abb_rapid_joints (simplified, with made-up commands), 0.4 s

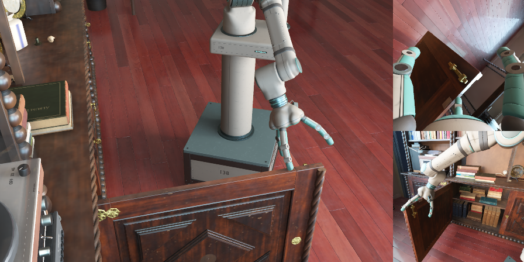R joints -25 52 14 52 34 37 -47, 750 384 798, 27 50 -82, 57 60 56, 184, tips 0 -106 179, 91 53 179, -91 52 179. Camera 1996 415 1763, -77 -25 -59, -29 96 -2
MoveAbsJ [-25.2,52.2,14.1,52.4,33.6,37.0,-46.6], v10, fine, tool0;
g_MoveTo 184.5;
Set_thumb [0.0,-105.7,178.9];
Set_index [91.3,52.7,179.0];
Set_middle [-90.9,51.9,179.2];

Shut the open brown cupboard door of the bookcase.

MoveAbsJ [-25.0,52.3,14.1,52.6,33.3,37.9,-45.9], v20, fine, tool0;
Set_thumb [0.0,-105.6,178.9];
Set_index [91.2,52.7,179.0];
Set_middle [-92.0,47.0,179.3];
